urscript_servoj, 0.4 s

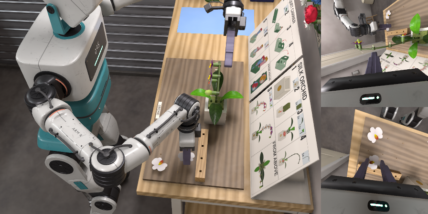R joints 91 41 -96 100 90 -85 51, 465 -184 70, -1 0 -100, -14 99 0, 44. L joints 96 30 -80 63 140 -70 30, 580 16 326, -1 -87 -50, 0 50 -87, 0. Torso joints 380. Base. Camera 549 -896 1149, -15 64 -75, 99 16 -6
servoj([1.5818, 0.7204, -1.6668, 1.7532, 1.5683, -1.4835, 0.8944]) # right
rq_move(167) # right
servoj([1.6719, 0.5306, -1.4016, 1.0993, 2.4372, -1.2303, 0.5195]) # left
rq_move(255) # left
set_torso([0.380])
set_base([0.000, 0.000, 0.0000])

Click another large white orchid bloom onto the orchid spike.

servoj([1.6107, 0.7290, -1.6892, 1.7795, 1.5719, -1.4539, 0.8242]) # right
rq_move(169) # right
servoj([1.6732, 0.5311, -1.4013, 1.0999, 2.4376, -1.2308, 0.5208]) # left
